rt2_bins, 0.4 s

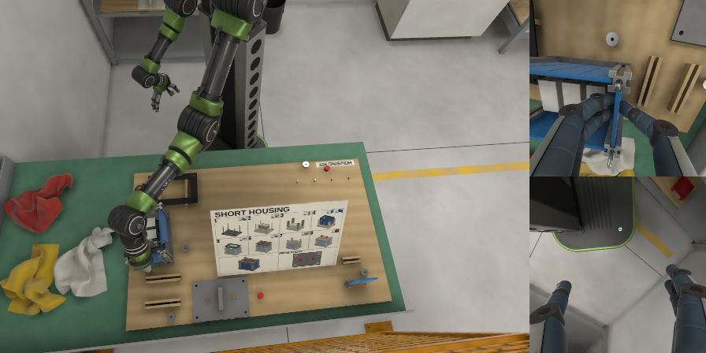R 128 -222 685, 0 0 -100, 100 0 0, 126, tips 0 -75 146, 12 74 147, -12 74 147. L 692 380 965, -7 -7 -100, 62 78 -10, 0, tips 0 8 144, 12 -9 146, -12 -9 146. Base. Camera 667 739 2075, -35 -22 -91, -64 77 7

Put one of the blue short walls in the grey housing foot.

0 128 128 128 128 128 128 0 128 128 128 128 128 128 128 128 128 128 128 127 128 128 128 250 128 149 139 128 106 139 128 105 140 128 128 128
